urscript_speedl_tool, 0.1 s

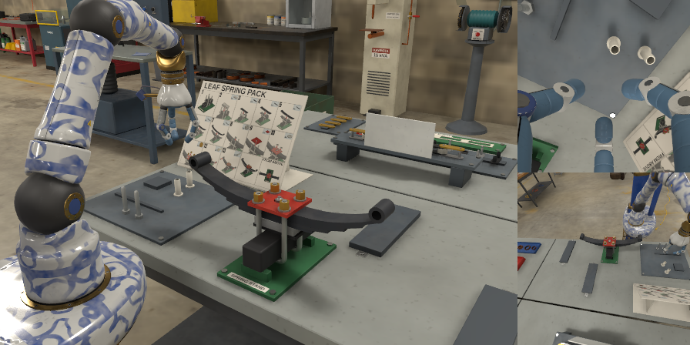R -227 393 1233, 0 100 -2, 61 1 79, 40, tips 0 -28 147, 24 14 147, -24 14 146. Base. Camera 1441, -1 38 93, 100 2 0

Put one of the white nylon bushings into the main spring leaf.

speedl(in_tool([0.058, 0.024, 0.222, 0.00, 0.00, 0.00]), a=5)
rq_move(184)
set_thumb([0.000, 0.000, 0.000])
set_index([0.000, 0.000, 0.000])
set_middle([0.000, 0.000, 0.000])
set_base([0.000, 0.000, 0.00])
